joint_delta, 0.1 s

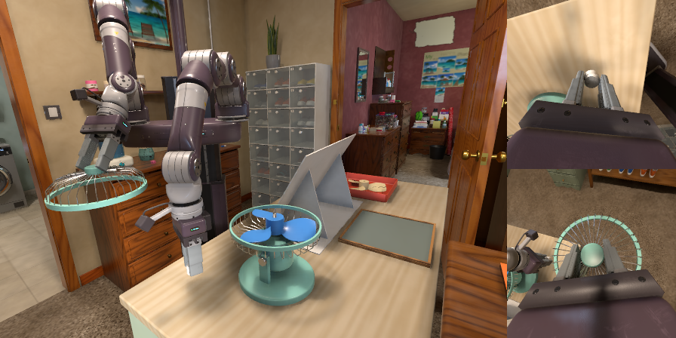R joints -22 -9 60 99 -102 23 -48, 467 -120 279, 62 -16 -77, -25 -97 0, 42. L joints -10 68 15 61 0 35 128, 551 103 58, 1 0 -100, -88 -47 -1, 29. Torso joints 878. Base. Camera 1057 235 407, -96 2 -26, 4 100 -5

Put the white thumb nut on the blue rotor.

R500500500500500500500490 L513440492530503543570490 B500500500
